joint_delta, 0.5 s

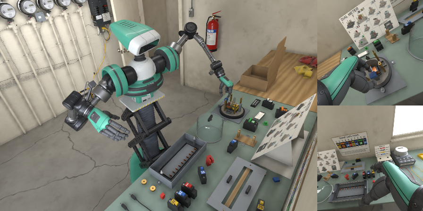R joints 12 62 36 110 -85 88 -140, 421 -376 372, 12 70 -71, 98 -18 -1, 96, tips 15 -12 123, 21 106 124, 4 106 125, -13 107 122, -28 104 102. L joints 29 123 -55 126 83 -16 40, 365 440 124, 3 -16 -99, -98 -20 0, 16, tips 16 -26 124, 15 -70 126, 7 -44 74, -10 -40 66, -21 -39 60. Torso joints 303. Base. Camera 1066 -623 912, -68 47 -57, 62 78 -9

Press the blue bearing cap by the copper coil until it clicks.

Rt500500500 L485454512469455487530499t500500500i500502500m500500500l500500500 B500500500
